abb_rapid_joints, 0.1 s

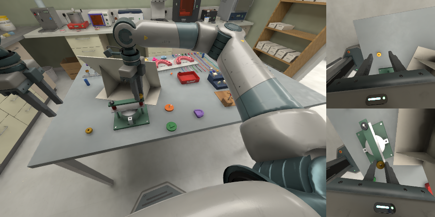R joints 101 22 -86 104 -79 95 -152, 553 -40 149, 0 0 -100, 82 -57 0, 31. L joints 116 52 -103 109 108 -93 -39, 550 298 179, 0 0 -100, 100 -8 0, 60. Torso joints 638. Camera 131 -23 502, 64 -21 -74, -31 -95 0
T_ROB_R: MoveAbsJ [100.9,21.9,-86.3,103.6,-78.7,94.9,-152.4], vmax, fine, tool0;
T_ROB_R: g_MoveTo 31.0;
T_ROB_L: MoveAbsJ [116.4,52.0,-102.8,109.5,107.7,-92.5,-38.8], vmax, fine, tool0;
T_ROB_L: g_MoveTo 60.2;
Set_torso [638.2];

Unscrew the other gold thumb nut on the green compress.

T_ROB_R: MoveAbsJ [101.4,21.9,-86.8,103.7,-78.4,94.5,-146.3], vmax, fine, tool0;
T_ROB_R: g_MoveTo 22.1;
